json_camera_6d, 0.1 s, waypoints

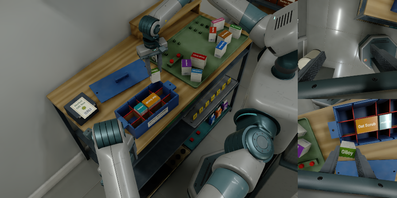R 27 -133 1256, 9 61 79, -91 37 -18, 42. L -78 245 851, 8 61 79, 39 -75 54, 128. Base. Camera 1087, -8 -61 -79
{"right": {"position": [0.027, -0.133, 1.256], "rotation": [0.400, 0.702, -0.589, -0.912, 0.371, -0.177], "gripper": 0.042}, "left": {"position": [-0.078, 0.245, 0.851], "rotation": [-0.918, -0.266, 0.293, 0.388, -0.748, 0.538], "gripper": 0.128}, "base": [0.000, 0.000, 0.000]}

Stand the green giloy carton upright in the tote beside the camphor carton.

{"right": {"position": [-0.055, -0.063, 1.211], "rotation": [0.616, 0.590, -0.522, -0.783, 0.531, -0.325], "gripper": 0.040}, "left": {"position": [-0.077, 0.244, 0.851], "rotation": [-0.917, -0.269, 0.295, 0.392, -0.748, 0.535], "gripper": 0.128}, "base": [-0.001, -0.001, 0.000]}
